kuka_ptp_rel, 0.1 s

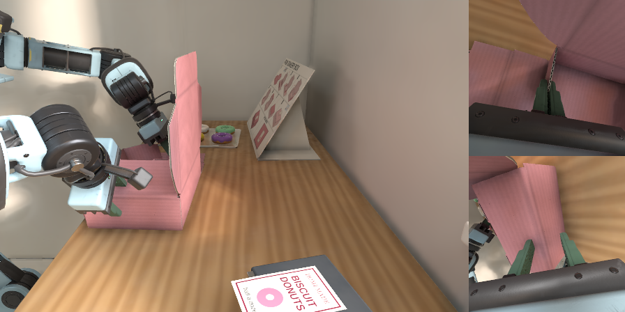R joints 98 55 -80 100 112 -57 37, 513 -171 83, 3 68 -73, -3 -73 -68, 46. L joints 104 31 -90 103 48 -78 77, 582 115 47, 51 0 -86, 1 -100 0, 2. Torso joints 408. Base. Camera 714 -726 368, 2 94 -35, 100 -2 0

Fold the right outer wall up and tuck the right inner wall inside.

R: PTP_REL {A1 1.01, A2 -1.20, A3 -0.97, A4 0.13, A5 -2.12, A6 -0.52, A7 2.48}
R: GRIP(46.1)
L: GRIP(0.0)
